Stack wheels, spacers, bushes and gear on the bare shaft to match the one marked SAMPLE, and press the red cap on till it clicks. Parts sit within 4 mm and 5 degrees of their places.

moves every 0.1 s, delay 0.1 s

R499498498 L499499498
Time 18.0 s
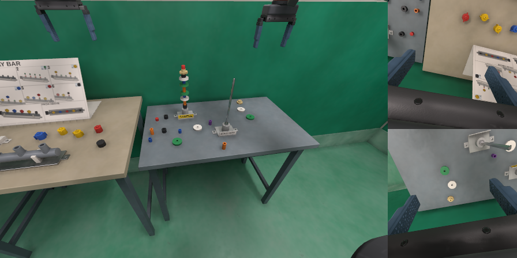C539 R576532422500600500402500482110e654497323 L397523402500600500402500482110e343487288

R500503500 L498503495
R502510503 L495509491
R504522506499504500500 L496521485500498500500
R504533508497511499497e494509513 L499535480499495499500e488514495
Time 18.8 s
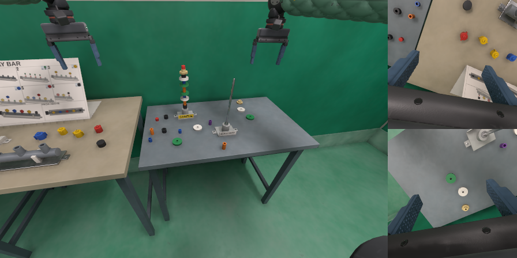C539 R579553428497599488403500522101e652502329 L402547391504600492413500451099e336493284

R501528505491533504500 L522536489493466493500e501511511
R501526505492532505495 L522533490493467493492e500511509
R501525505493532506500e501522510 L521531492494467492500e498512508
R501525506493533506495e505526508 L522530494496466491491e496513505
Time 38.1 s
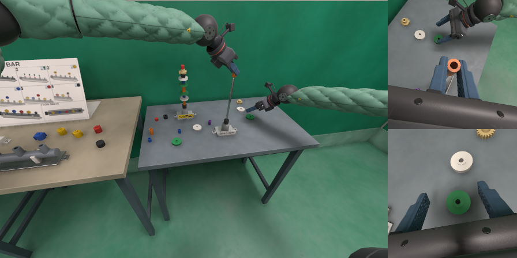C539 R585618444457571556579500561076e676545310 L544554411565571528539500408016e396500338

hold
L500500499
L499501499
L499502498
L499503498
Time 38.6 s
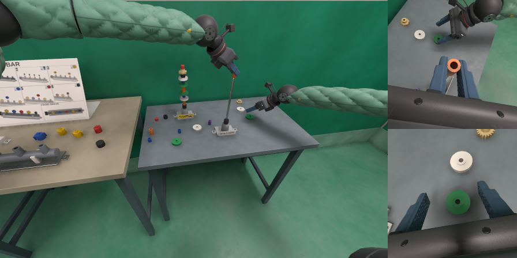C539 R585619444457571556579500561076e676545310 L544555411565571528539500408016e396500338

L499504498
L499504499
L499502499
hold
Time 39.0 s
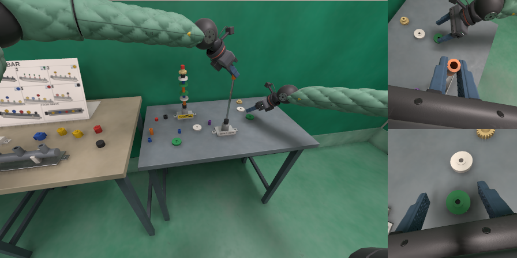C539 R585618444457571556579500561076e676545310 L544557411565571527539500408016e396501339

hold
hold
L499506498
L499515499
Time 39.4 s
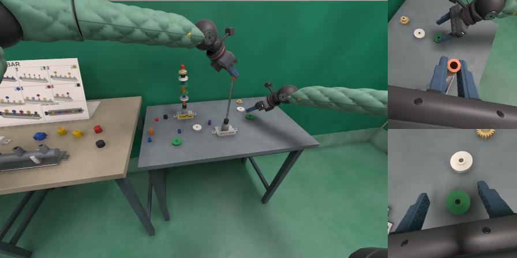C539 R585618444457571556579500561076e676545310 L544558411565571528539500408016e396501339

L499529499
L500541499
L500547499e508521511
L499550498
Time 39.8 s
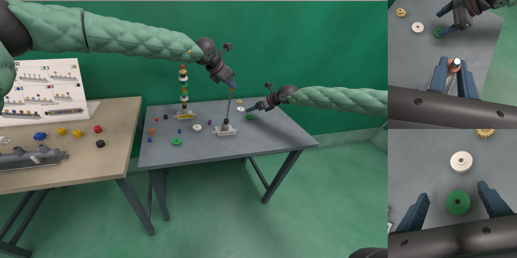C539 R585619444457571556579500561076e676545310 L544575411565571527539500408016e397507342

L499549498
L499549498
L499547498
L499543498
